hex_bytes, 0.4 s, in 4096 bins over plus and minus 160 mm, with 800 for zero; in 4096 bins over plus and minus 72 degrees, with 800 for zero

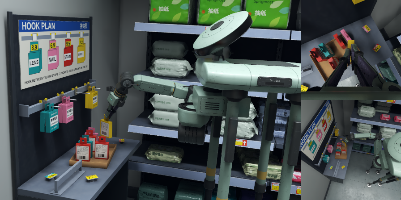R -202 501 1736, -41 85 33, 64 0 77, 1. Base. Camera 720, 1 23 97, 100 -5 0

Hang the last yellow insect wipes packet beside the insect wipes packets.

CD09D85EE5A4808BCCFFF800800800
